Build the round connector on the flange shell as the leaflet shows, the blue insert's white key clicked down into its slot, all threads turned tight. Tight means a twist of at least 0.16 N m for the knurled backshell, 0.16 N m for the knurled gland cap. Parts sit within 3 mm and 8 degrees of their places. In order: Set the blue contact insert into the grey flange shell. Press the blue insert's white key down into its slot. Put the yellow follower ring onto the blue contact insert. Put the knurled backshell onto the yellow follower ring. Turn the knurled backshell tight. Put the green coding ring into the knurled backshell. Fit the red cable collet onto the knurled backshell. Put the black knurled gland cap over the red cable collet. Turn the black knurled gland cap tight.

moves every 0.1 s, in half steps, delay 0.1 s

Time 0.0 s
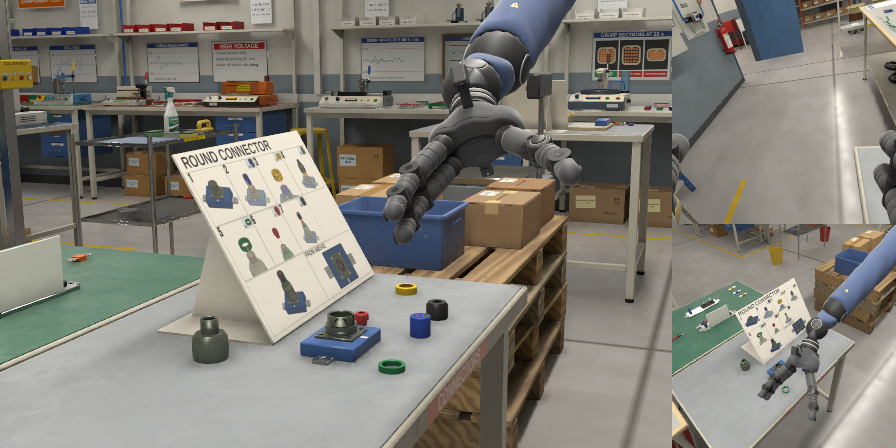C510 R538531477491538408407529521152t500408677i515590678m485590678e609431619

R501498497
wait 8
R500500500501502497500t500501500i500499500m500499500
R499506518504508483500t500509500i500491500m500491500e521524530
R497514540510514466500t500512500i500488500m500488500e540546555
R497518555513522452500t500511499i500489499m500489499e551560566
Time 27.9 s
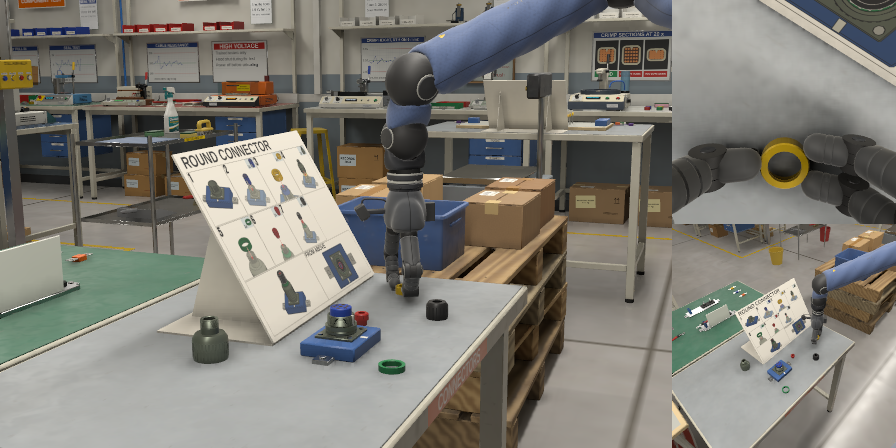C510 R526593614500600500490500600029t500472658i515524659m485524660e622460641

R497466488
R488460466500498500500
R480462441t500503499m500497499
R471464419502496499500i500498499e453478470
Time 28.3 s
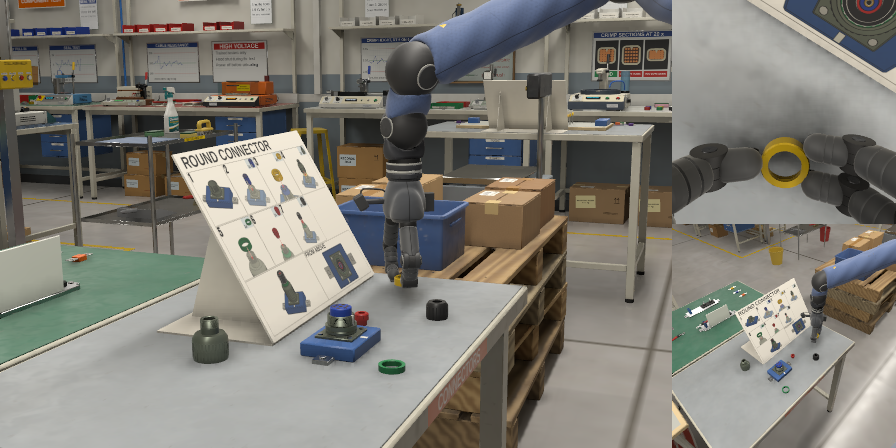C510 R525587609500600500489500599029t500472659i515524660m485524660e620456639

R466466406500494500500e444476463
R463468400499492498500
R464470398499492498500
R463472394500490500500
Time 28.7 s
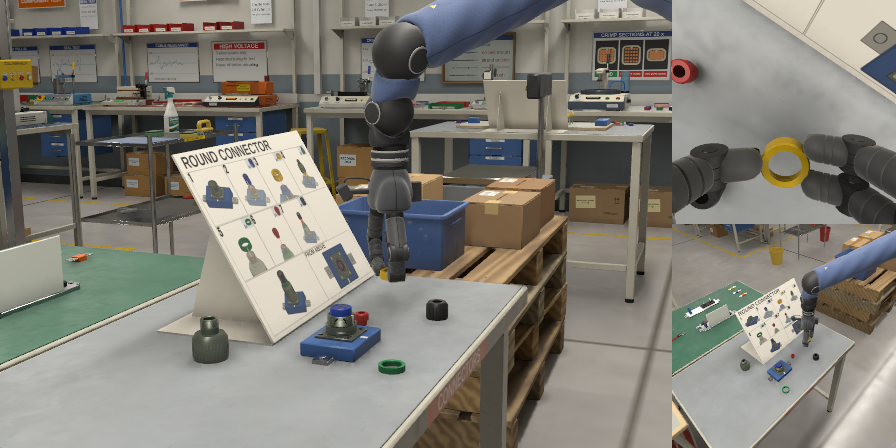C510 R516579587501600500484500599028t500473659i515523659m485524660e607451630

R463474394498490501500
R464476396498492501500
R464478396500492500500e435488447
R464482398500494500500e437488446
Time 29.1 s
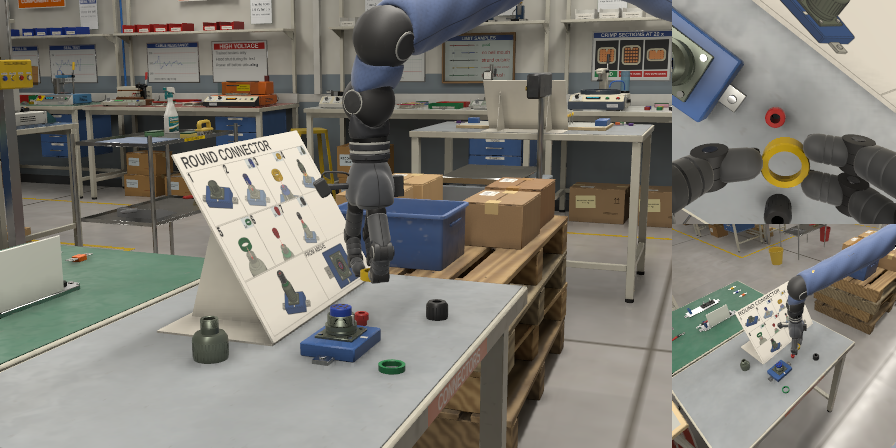C510 R509575568500600500478500598028t500473659i515523659m485524660e593447619

R466484402498494501500e443494450
R470492417498494501500t500503499
R476496432
R483504449
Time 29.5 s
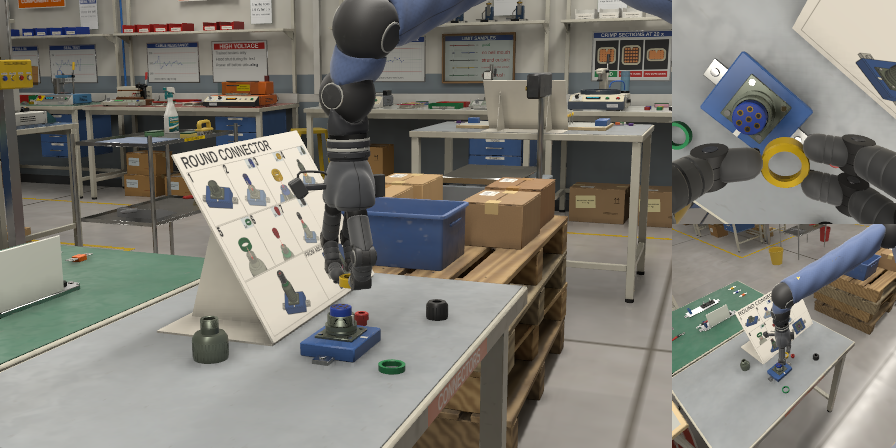C510 R502573548500600500474500597028t500473659i515523659m485524660e582446609

R487510464
R494508481
hold
hold
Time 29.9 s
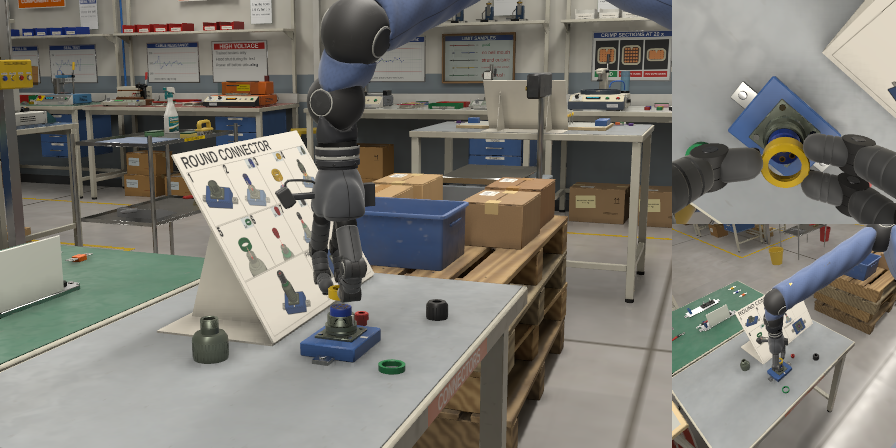C510 R500575542500600500474500597028t500473659i515523659m485524660e579448606

hold
hold
R498502496499500498500
R498506496500500494500
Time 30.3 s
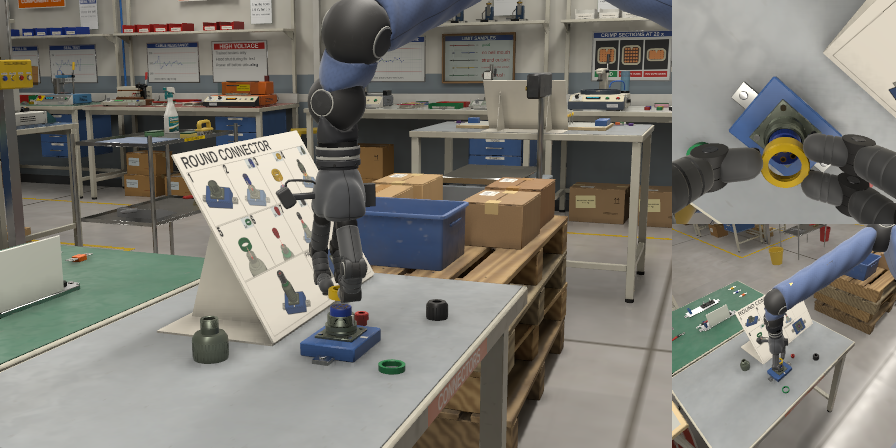C510 R500575542501600499474501597028t500473659i515523659m485524660e579448606

R499510498500500494500
R501510497
R501508497499500498500
R501506497
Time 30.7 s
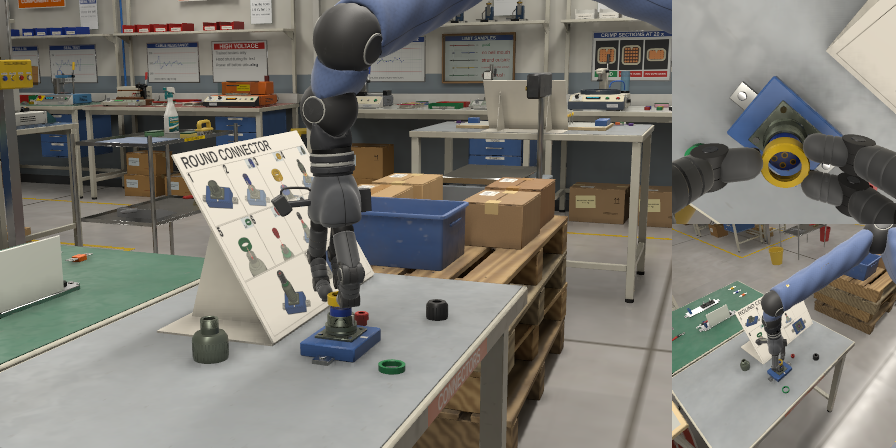C510 R500578542504600499474502597028t500473659i515523659m485524660e577450606

R501506497
R500506496
R500506496
R501508497t500502499i500499500
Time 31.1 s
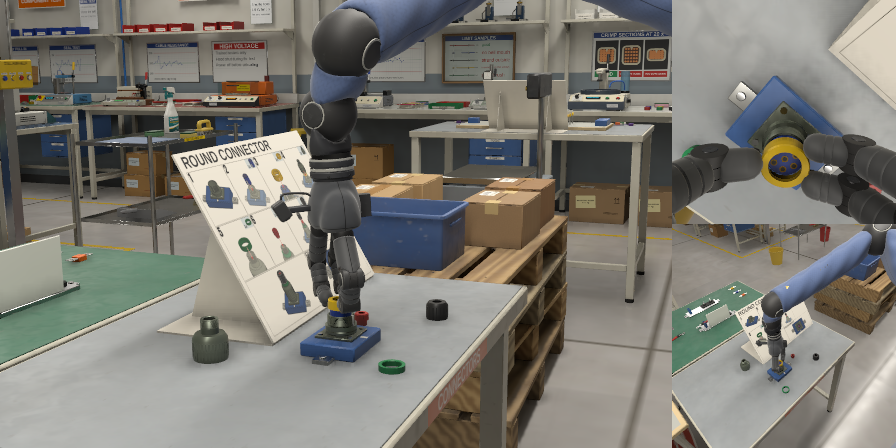C510 R500579542504600499474503597028t500473659i515523659m485524660e576451606

hold
hold
R501498497
hold
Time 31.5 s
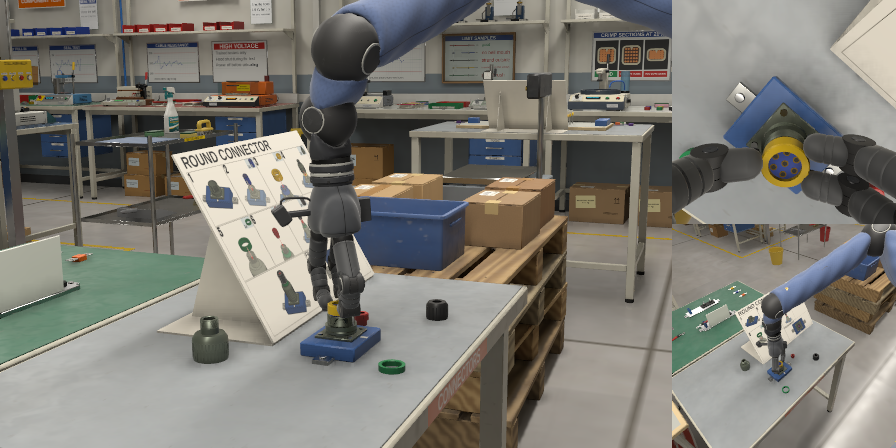C510 R500580542504600499474503597028t500473659i515523660m485524660e576451606

hold
Rt500501500i500499500m500499500
R501496497t500499500i500501500m500501500
R501494497t500498500i500502500m500502500
R501494497t500497500i500503500m500503500
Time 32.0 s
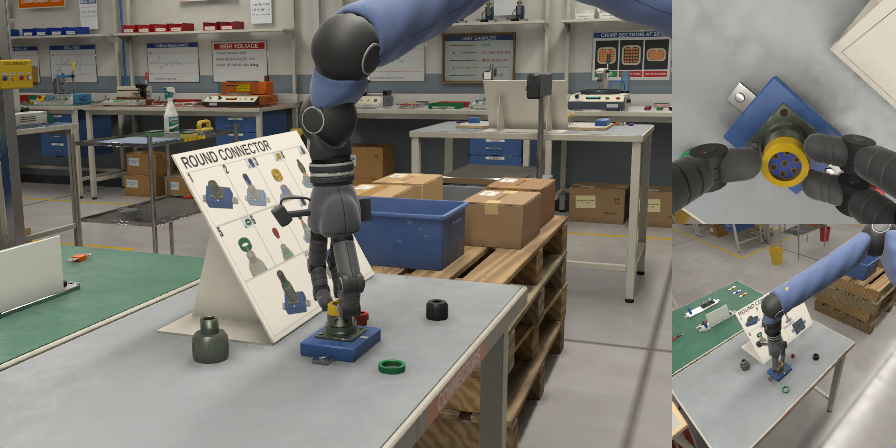C510 R500580542504600499474503597031t500472659i515524660m485525660e576451606

R501494497t500496500i500504500m500504500
R501494497t500492500i500509500m500509500
R503482497500506500500t500491505i500512505m500511505
R506464493502516499500
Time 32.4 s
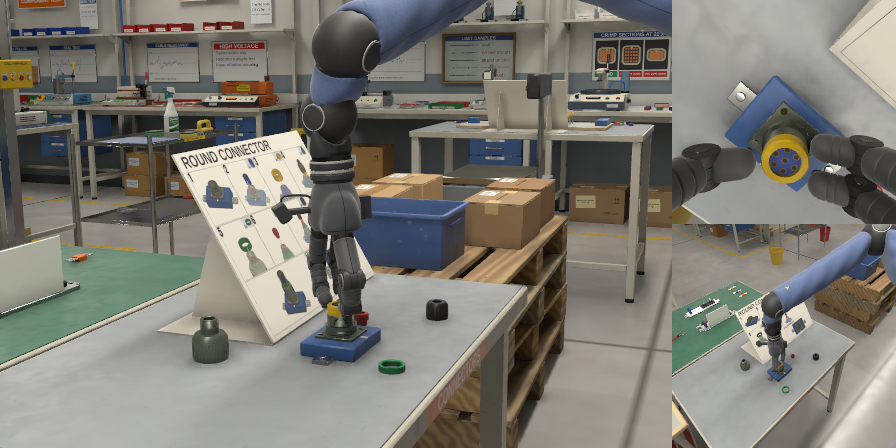C510 R500577542504600498477503597050t500463661i515535663m485535663e577450606

R510452492502536499500
R510452487502556499500
R505460487500570500500e512502513
R497466486500574500500i500500501e505504507
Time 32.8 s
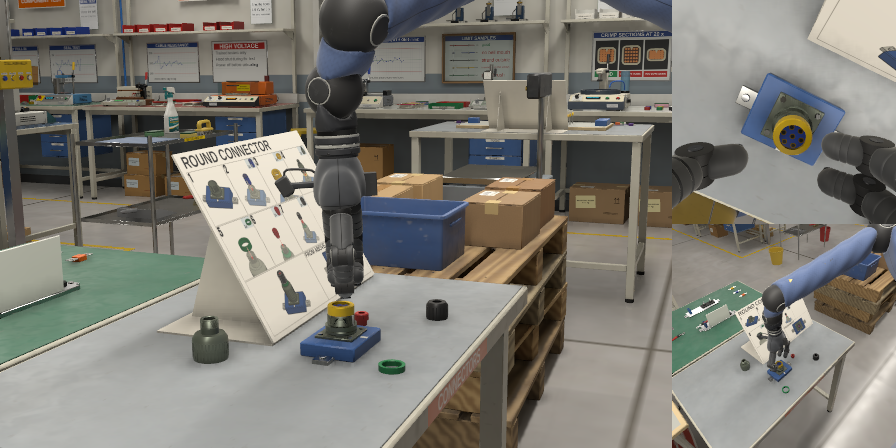C510 R502569540503600498514502599054t500461664i515538665m485538665e580448608

R488470486502574499500
R481476486502574499500e491506495
R479482485502572499500e493486483
R478486488502574499500e491488484
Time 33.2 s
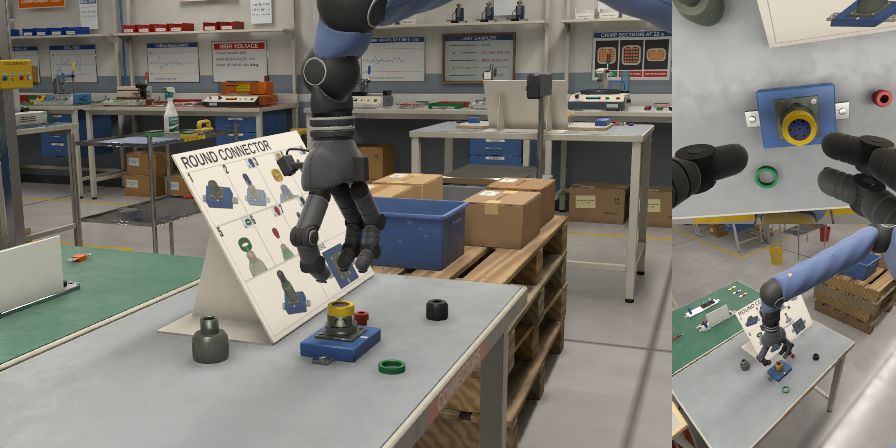C510 R498564537501600497569501572054t500461664i515538666m485538665e579447606

R477488490502574499500e489508494
R477492490500574500500e485522500
R477494490502574499500e487502488
R475494491502574499500e487490479
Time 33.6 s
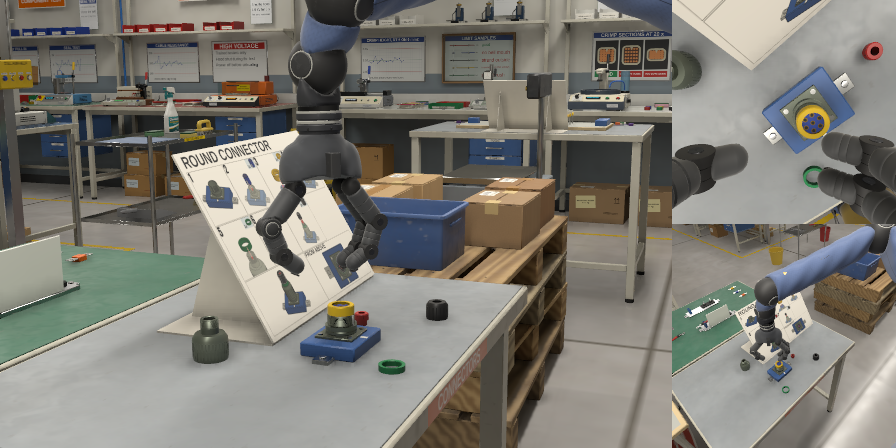C510 R492563536500600497597501524054t500461664i515538666m485538665e576448604

R477496490502572499500e485502485
R480498493502572499500e485512491
R478498494502574499500e486496482
R475498493502574499500e485498480
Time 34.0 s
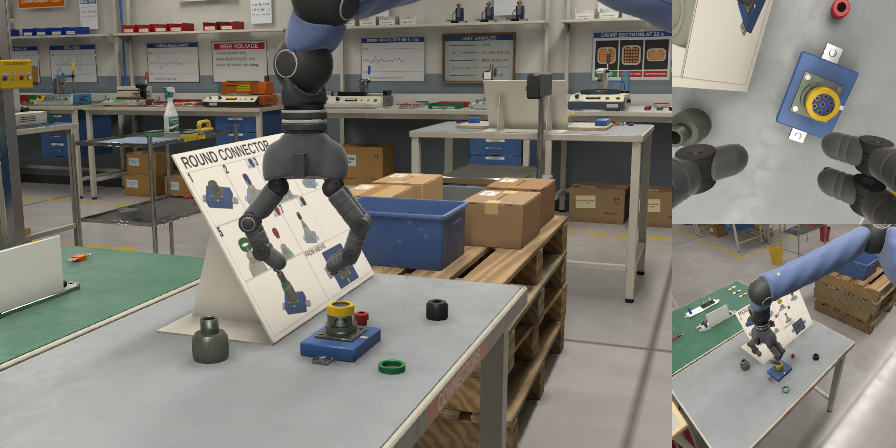C510 R487562535499600498595500470054t500461664i515538666m485538665e574447600

R475498493503574501500e482514488
R477502492502574499500e482506483
R477502492502574499500e484494476
R477500492502572499500e482508483
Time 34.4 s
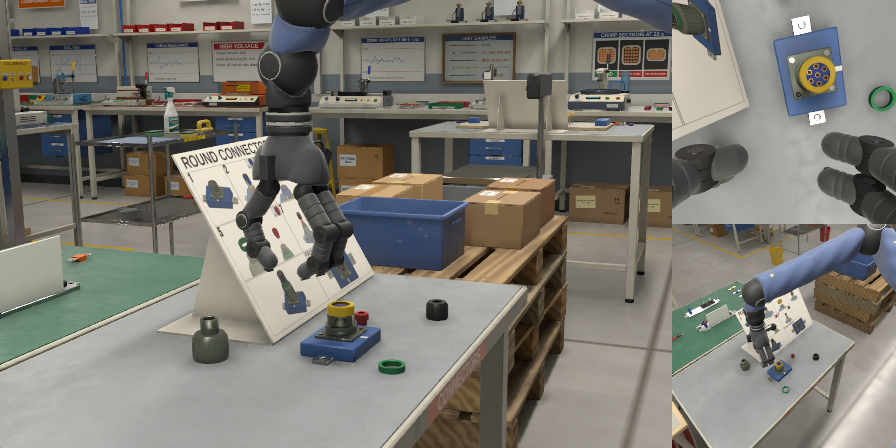C510 R482563534498600500565501424054t500461664i515538666m485538665e570447596

R479502496502572499500e480520489
R477504497500574500500e483504479
R476504495500574500500e483504479
R475502493502574499500e480514482
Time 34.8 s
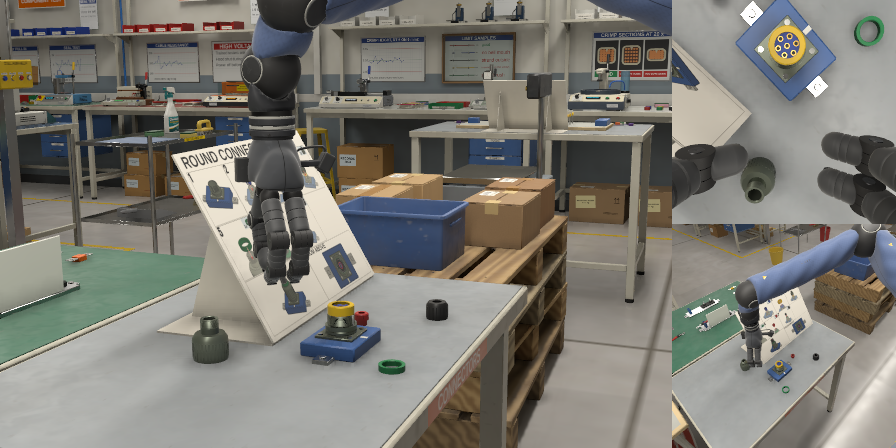C510 R477564534499600500522501402054t500461664i515538666m485538665e567448592

R476504495502574499500e480506478
R476508495500574500500e481510480
R476506495500574500500e481518484
R475508497500574500500e480510478
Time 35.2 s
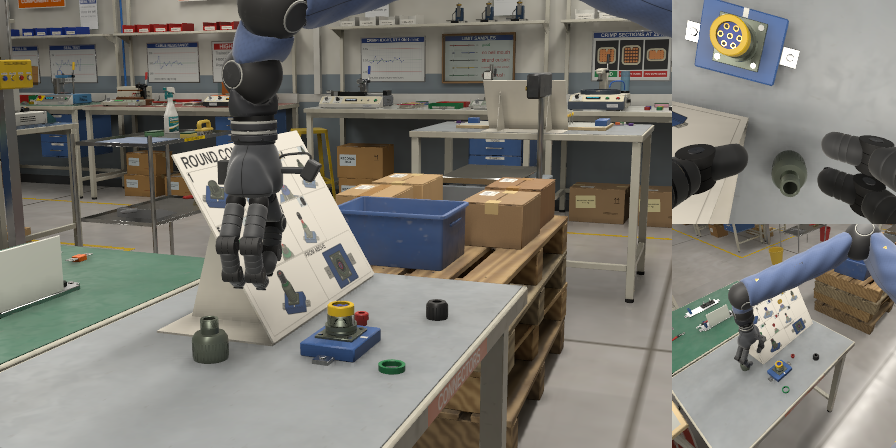C510 R471566533500600501460501408054t500461664i515538666m485538665e563450588

R474508495500572500500e479514481
R472508496500574500500e478530488
R473514498500574500500e478524483
R471514499500574500500e477518477
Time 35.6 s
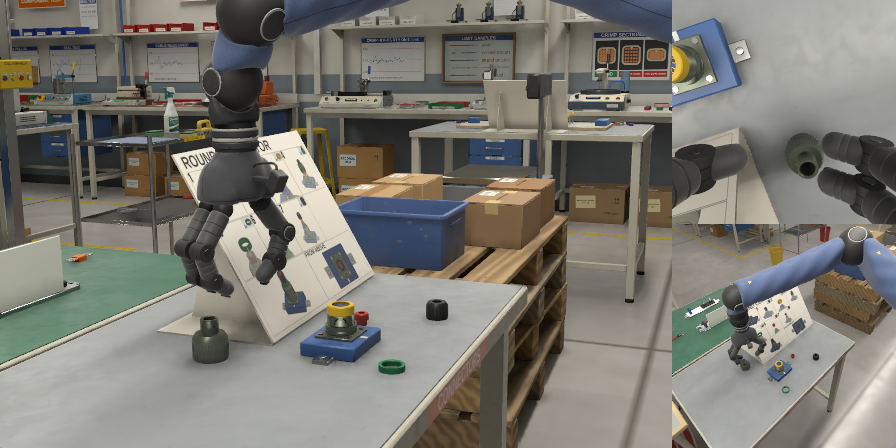C510 R466568533500600500422500438054t500461664i515538666m485538665e559453584

R470516500500574500500e475530482
R468522500500574500500e475530480
R468524502500558500500e477520475
R471524503501534502500
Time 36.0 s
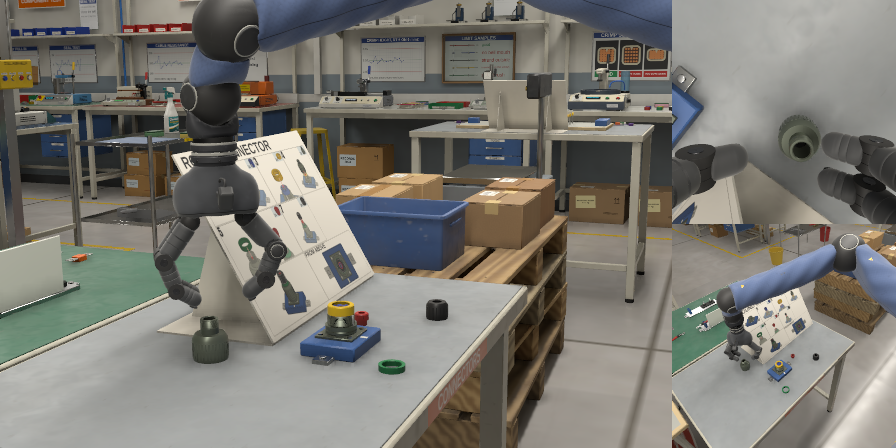C510 R458574534501600500401501487054t500461664i515538666m485538665e554457579

R482518503501516502500
R494508500
hold
hold
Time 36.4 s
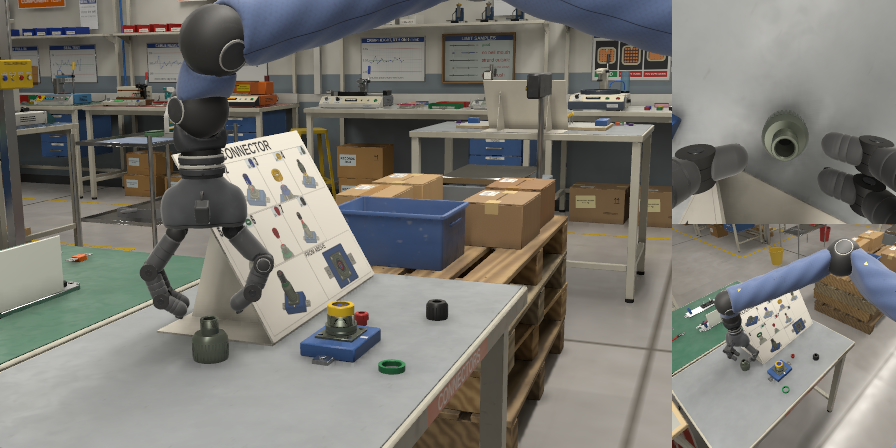C510 R456576534500600500400500492054t500461664i515538666m485538665e553460579

R500498496
R500512494
R501528491
R501540493
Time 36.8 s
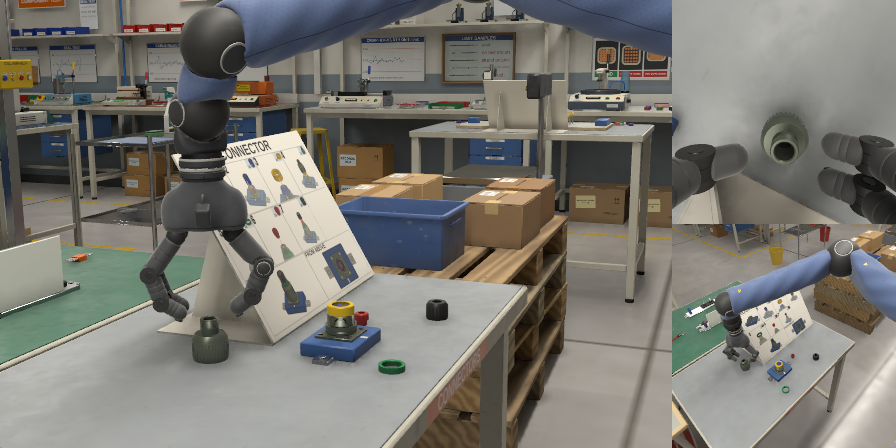C510 R456579534500600500400500491054t500461664i515538666m485538665e552462579

R501542497
R501538497
R501530497e488520492
R503524497
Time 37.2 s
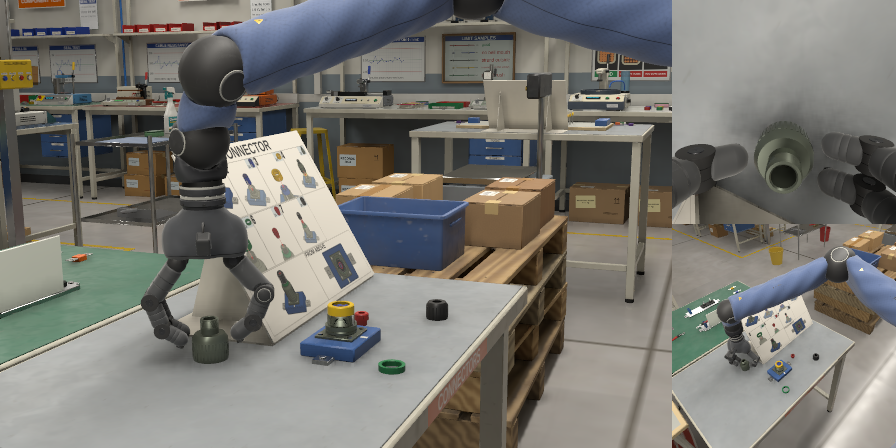C510 R456588533500600500400500491054t500461664i515538666m485538665e550467579

R501516497
R502508499
hold
hold
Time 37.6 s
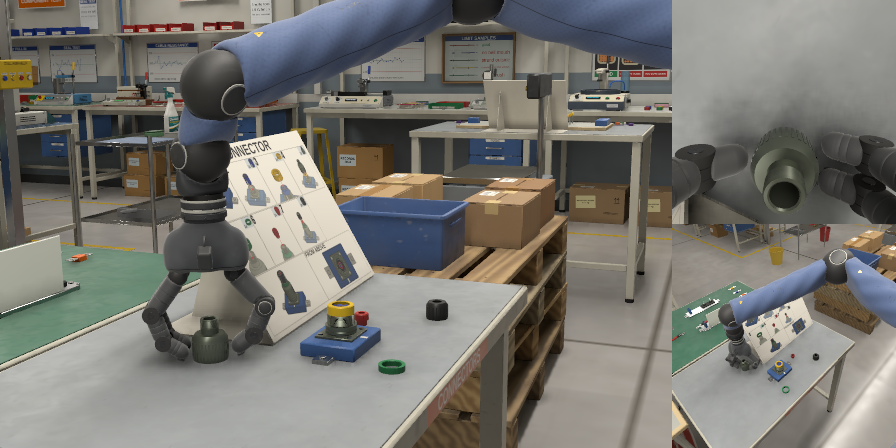C510 R456590534500600500400500491054t500461664i515538666m485538665e550468579

hold
Rt500505495i500495495m500495495
hold
Rm500495496
Ri500497498m500497498
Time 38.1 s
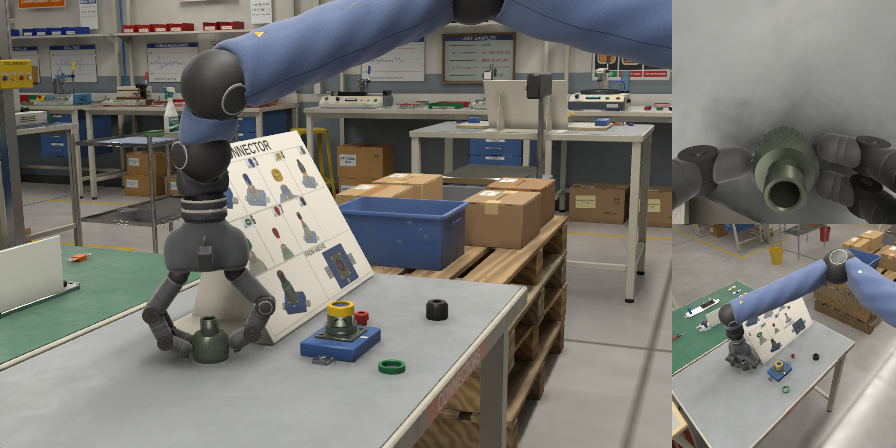C510 R456590533500600500400500491045t500465659i515533661m485533660e550468579

Ri500495499m500495499
Rt500501500i500494500m500495500
Rt500502500i500495500m500495500
Rt500498501i500499500m500501500
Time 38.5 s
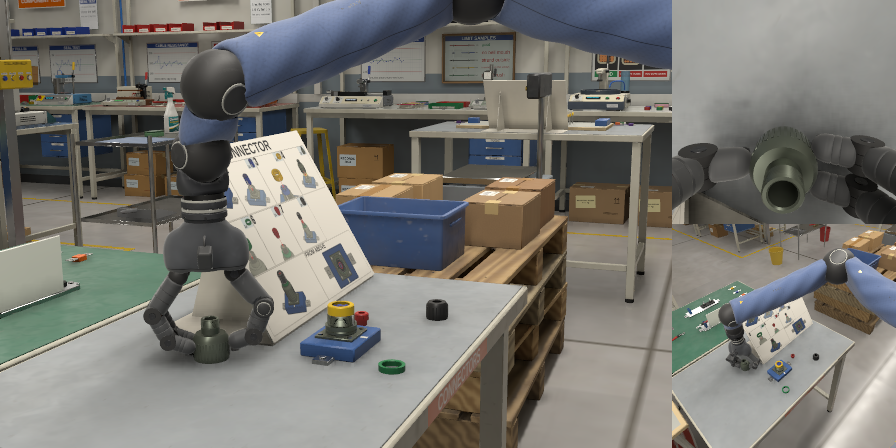C510 R456590534500600500400500491041t500465659i515528661m485529660e550468579

Rt500502499i500498498m500498499
Rt500506498i500496498m500496498
Rt500509496i500493497m500493497
Rt500508497
R502490495500496500500t500510497i500491498m500491498
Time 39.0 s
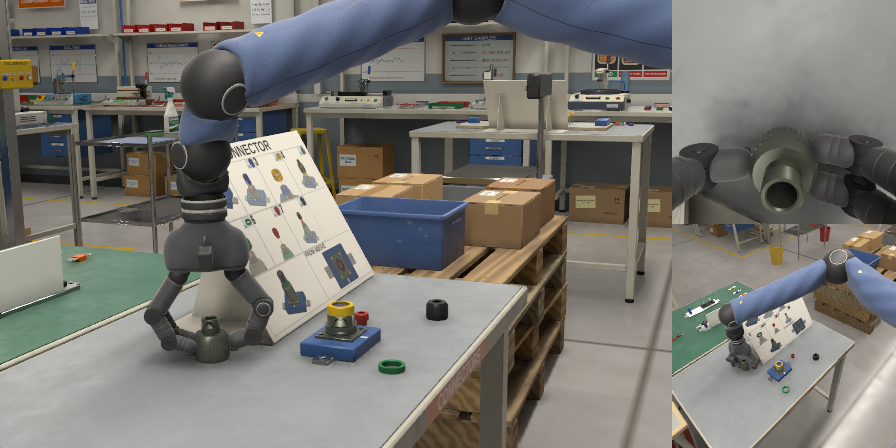C510 R456590534500600500400500491039t500467658i515527660m485528659e550468579

R504478490500488500500
R511472478500472500500
R519476466500450500500t500509496
R523482462500434500500e502464478
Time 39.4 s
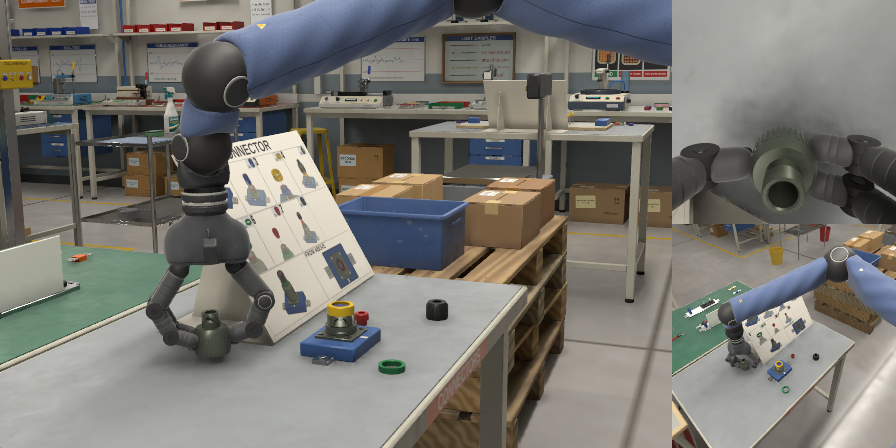C510 R458586530500600500405500470038t500467659i515527660m485528660e551463578

R527484465500428500500e503460477
R526484470500428500500e505464481
R526486474500428500500e507468484
R525484477498430501500e508464484
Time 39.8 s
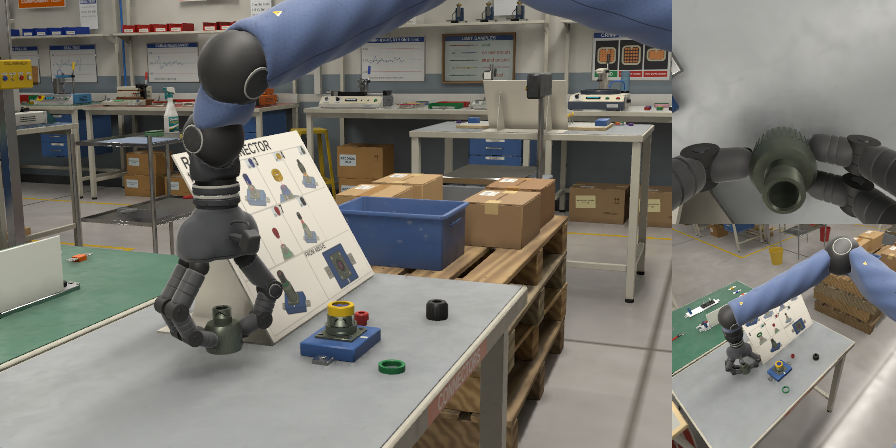C510 R464583524500600500434500425038t500467658i515527660m485528660e553454574

R525486481498430501500e508464484
R525484483500428500500e510464483
R526486485500430500500e510466483
R524486486498430501500e511466485
